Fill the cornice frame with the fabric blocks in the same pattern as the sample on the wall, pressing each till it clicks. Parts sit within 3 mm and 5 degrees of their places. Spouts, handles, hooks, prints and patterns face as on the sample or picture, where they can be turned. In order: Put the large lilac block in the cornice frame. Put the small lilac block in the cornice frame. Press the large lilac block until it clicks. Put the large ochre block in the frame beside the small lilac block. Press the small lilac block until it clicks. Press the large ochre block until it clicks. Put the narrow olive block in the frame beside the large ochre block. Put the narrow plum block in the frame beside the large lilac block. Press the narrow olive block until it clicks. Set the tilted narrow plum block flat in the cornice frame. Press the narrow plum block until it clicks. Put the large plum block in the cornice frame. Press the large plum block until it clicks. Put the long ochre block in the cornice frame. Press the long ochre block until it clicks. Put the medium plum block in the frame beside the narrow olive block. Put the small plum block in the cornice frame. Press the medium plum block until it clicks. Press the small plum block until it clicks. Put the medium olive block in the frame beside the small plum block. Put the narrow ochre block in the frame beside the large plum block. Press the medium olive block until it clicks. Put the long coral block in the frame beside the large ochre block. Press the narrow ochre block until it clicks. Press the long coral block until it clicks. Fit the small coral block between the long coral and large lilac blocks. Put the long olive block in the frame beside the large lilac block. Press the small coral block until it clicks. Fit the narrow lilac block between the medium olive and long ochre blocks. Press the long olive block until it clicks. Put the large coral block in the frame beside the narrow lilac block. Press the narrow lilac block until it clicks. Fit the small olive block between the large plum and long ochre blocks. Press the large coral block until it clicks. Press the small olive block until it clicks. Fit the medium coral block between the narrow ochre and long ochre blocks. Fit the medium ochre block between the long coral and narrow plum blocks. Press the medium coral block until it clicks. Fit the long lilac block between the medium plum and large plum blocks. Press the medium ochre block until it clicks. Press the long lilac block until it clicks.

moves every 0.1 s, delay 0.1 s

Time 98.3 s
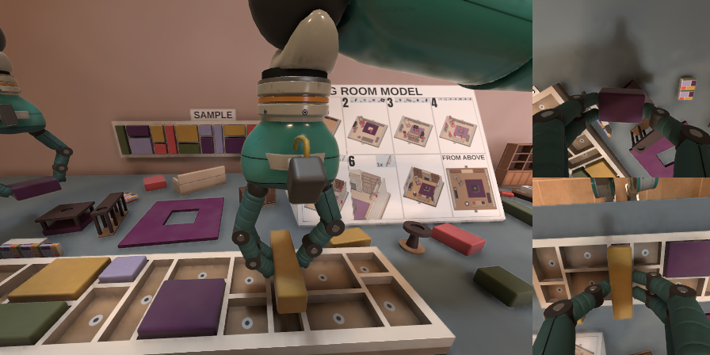C519 R506537292500600499400500497022t500480645i512520646m488520647e580486300 L391531332500600500549500587052t500535645i512466647m488466646e383455260

hold
hold
R499504500500501499500
R499508500
R499512500499500499500
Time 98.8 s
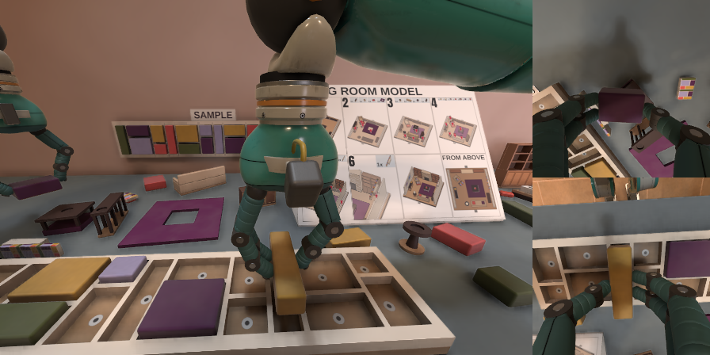C519 R505538292500600499400500497022t500480645i512520646m488520647e579486300 L391530332500600500549500587052t500535645i512466647m488466646e383455260

R500514500
R500513500
R500510500
R500506500
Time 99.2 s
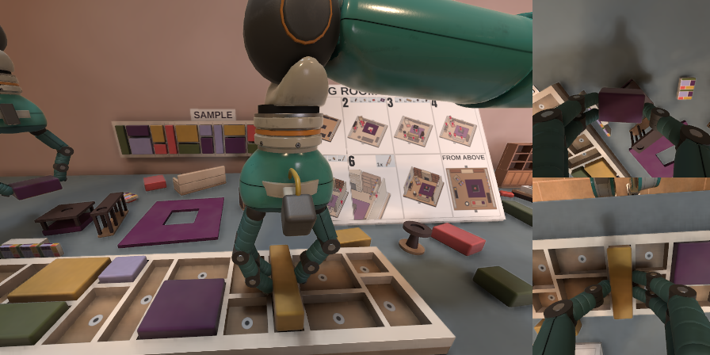C519 R505543292501600498400501497022t500480645i512520646m488520647e579489299 L391530332500600500549500587052t500535645i512466647m488466646e383455260

hold
hold
hold
Rt500507498i500494499m500494498
R500501500t500501500i500499500m500499500
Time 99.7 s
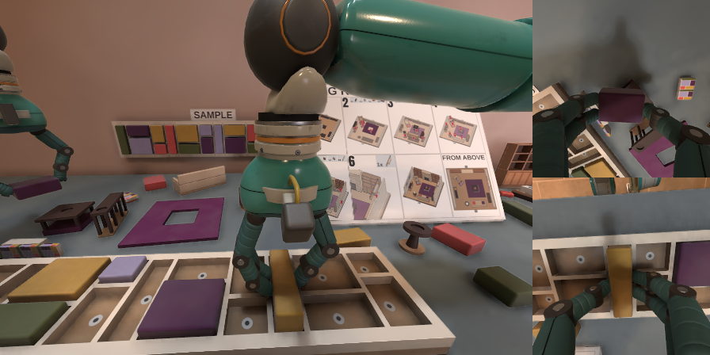C519 R505545293501600498400501497022t500480645i512519646m488520647e579490299 L391530332500600500549500587052t500535645i512466647m488466646e383455260

Rt500499500i500501500m500502500 L500500500
R500498499t500498500i500503500m500503500
R500492499501500500500t500497500i500503500m500503500
R500487500502500501500
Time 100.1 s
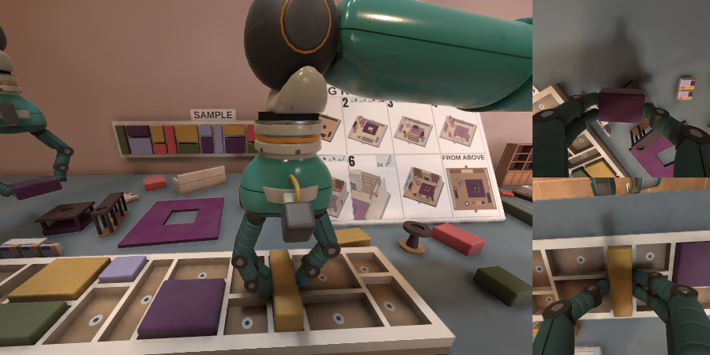C519 R505544292501600498400501497027t500478645i512522646m488522647e579490299 L391530332500600500549500587052t500535645i512466647m488466646e383455260

R500490501m500502500
Ri500501500
Rt500499500i500501500
hold
R500499500t500504500i500496500m500495500
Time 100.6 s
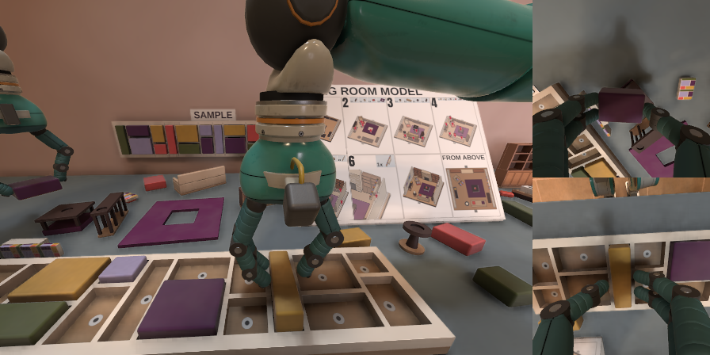C519 R505541293500600500400500497032t500475646i512524646m488524647e579488299 L391530332500600500549500587052t500535645i512466647m488466646e383455260

R500494500t500505500i500495500m500494500
R500491500t500505500
R500494500t500505500i500495500m500494500
Rt500505500i500495500m500494500
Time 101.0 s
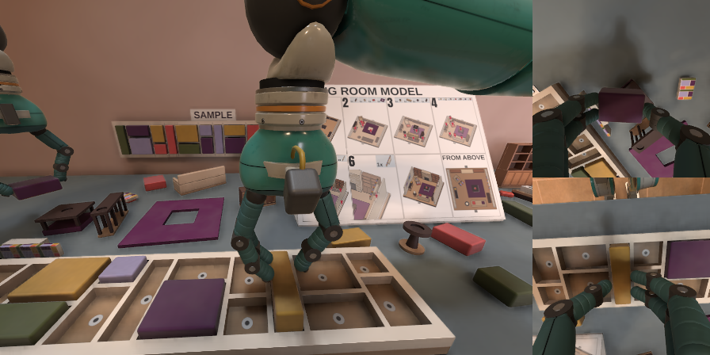C519 R505538293500600500400500497022t500480646i512519646m488519647e579487299 L391530332500600500549500587052t500535645i512466647m488466646e383455260

Rt500505500i500495500m500494500
R500501500t500505500i500495500m500494500
R500502500t500505500i500495500m500494500
Rt500505500i500495500m500494500
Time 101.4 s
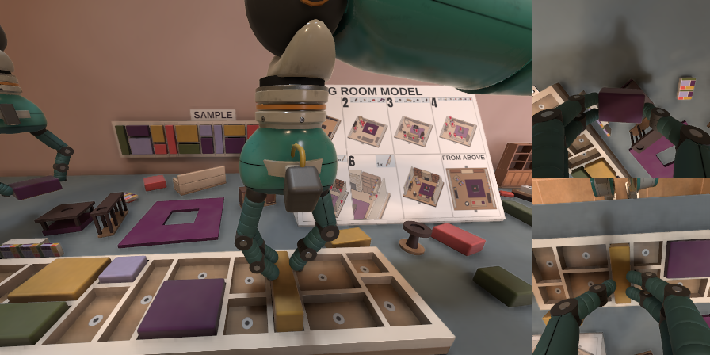C519 R505538293500600500400500497010t500486646i512514647m488512647e579486299 L391530332500600500549500587052t500535645i512466647m488466646e383455260

R499501500t500505500i500495500m500494500
R499502500t500505500i500495500m500494500
R500505500t500505500i500495500
R500507500t500502500i500498500m500498499
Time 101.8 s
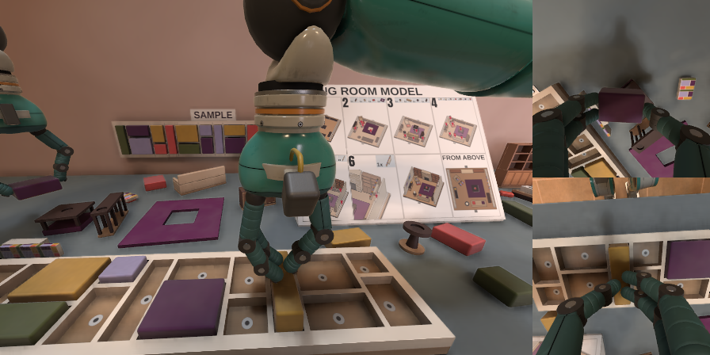C519 R505539293500600500400500497000t500492646i512508647m488506647e579487299 L391530332500600500549500587052t500535645i512466647m488466646e383455260

R500508500t500504498i500497499m500496498
R501507500t500509495i500493497m500492496
R500504500t500514493i500489495m500489495
R500501500t500511495i500492496m500491496
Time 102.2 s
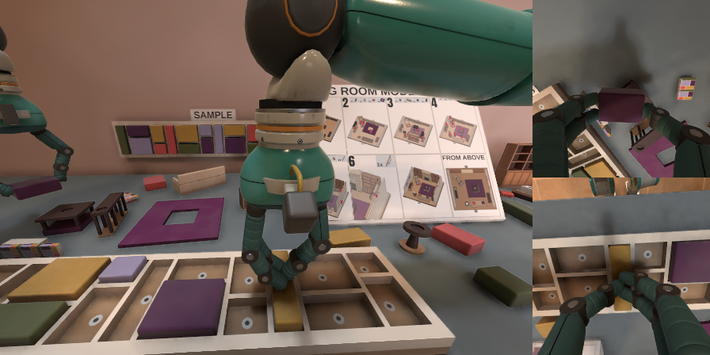C519 R505542293500600500400500497000t500496644i512504646m488503646e579488299 L391530332500600500549500587052t500535645i512466647m488466646e383455260

Rt500503499i500498499m500497499
Rt500500501i500501500m500499500
R500501500t500499500
R500505500t500506498i500496499m500495498
R500509500t500511494i500491496m500491495
R501512500t500513494i500490496m500490495
